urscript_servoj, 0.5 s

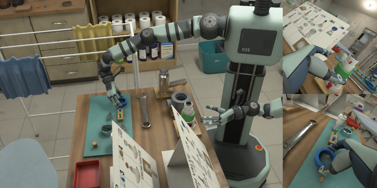R joints 51 80 92 33 46 -69 -119, 313 -614 26, -8 44 -90, 98 18 0, 52, tips 13 6 105, 20 71 105, 5 70 105, -8 34 54. L joints 75 11 46 100 -51 26 -27, 410 -171 123, -12 -99 -9, -99 12 0, 78, tips 13 7 104, 20 -82 107, 5 -86 105, -8 -34 56. Torso joints 740. Base. Camera 1326 -134 950, -74 -26 -62, -29 95 -6
servoj([0.8867, 1.3924, 1.6046, 0.5703, 0.7942, -1.2113, -2.0748]) # right
rq_move(89) # right
set_thumb([0.013, 0.006, 0.105]) # right
set_index([0.020, 0.071, 0.105]) # right
set_middle([0.005, 0.070, 0.105]) # right
set_ring([-0.008, 0.034, 0.054]) # right
servoj([1.3004, 0.1903, 0.8023, 1.7501, -0.8972, 0.4540, -0.4662]) # left
rq_move(7) # left
set_thumb([0.013, 0.007, 0.104]) # left
set_index([0.020, -0.082, 0.107]) # left
set_middle([0.005, -0.086, 0.105]) # left
set_ring([-0.008, -0.034, 0.056]) # left
set_torso([0.740])
set_base([0.000, 0.000, 0.0000])

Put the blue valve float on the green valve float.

servoj([0.9650, 1.6081, 1.6518, 0.9644, 0.7508, -1.0287, -1.9166]) # right
rq_move(137) # right
set_thumb([0.014, 0.023, 0.104]) # right
set_index([0.019, 0.061, 0.104]) # right
set_middle([0.005, 0.061, 0.103]) # right
set_ring([-0.008, 0.034, 0.051]) # right
servoj([1.2973, 0.1902, 0.8007, 1.7485, -0.9007, 0.4523, -0.4692]) # left
rq_move(6) # left
set_index([0.020, -0.085, 0.105]) # left
set_middle([0.005, -0.085, 0.105]) # left
set_torso([0.741])
set_base([0.000, 0.000, 0.0002])
